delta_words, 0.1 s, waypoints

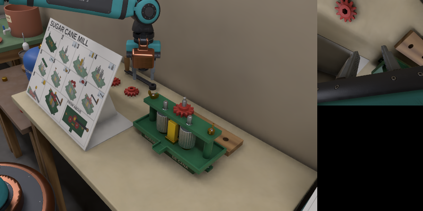R -34 467 846, 1 99 -11, 100 -1 3, 50. Base. Camera 591, 2 57 82, 100 -4 0

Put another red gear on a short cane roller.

R left 24 down 18 away 40 tipnear 1 cw 14 B500500500
